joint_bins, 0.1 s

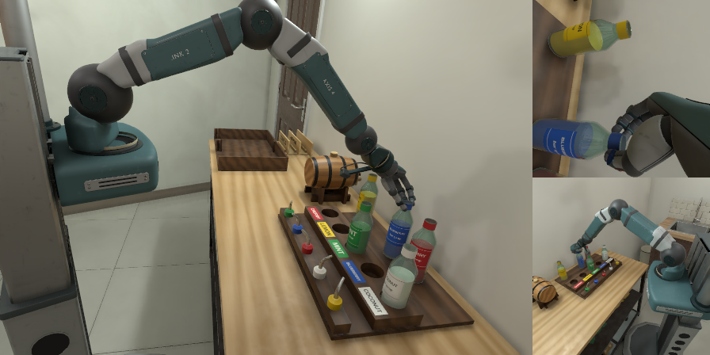R joints 23 57 80 -8 -53, 730 -308 175, 17 -60 -78, 96 28 0, 21, tips 15 29 123, 23 66 125, 6 65 125. Torso joints 781. Base. Camera -22 -701 540, 53 75 -39, 83 -55 8

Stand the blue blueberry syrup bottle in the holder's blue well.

128 127 129 128 128 16 128 128 128 128 128 128 128 128 128 128 128 128 128
